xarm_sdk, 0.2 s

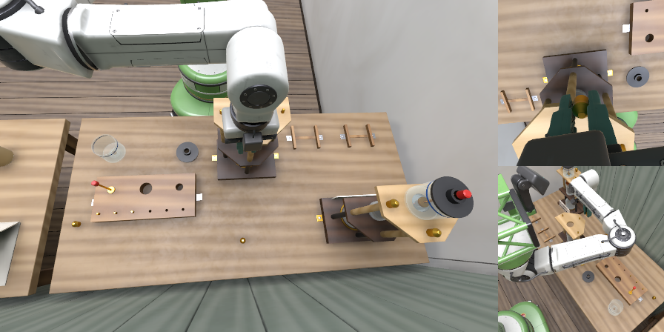R 751 238 1089, 1 0 -100, 20 -98 0, 18. Base. Camera 948 225 1541, -31 4 -95, -7 100 7
arm.set_servo_cartesian([751.3, 238.1, 1088.5, -179.9, -0.4, 11.6])
arm.set_gripper_position(165)
base.move(0.0, 0.0, 0.0)

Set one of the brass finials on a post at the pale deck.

arm.set_servo_cartesian([711.7, 269.9, 1110.7, -179.7, -0.1, 10.5])
arm.set_gripper_position(0)
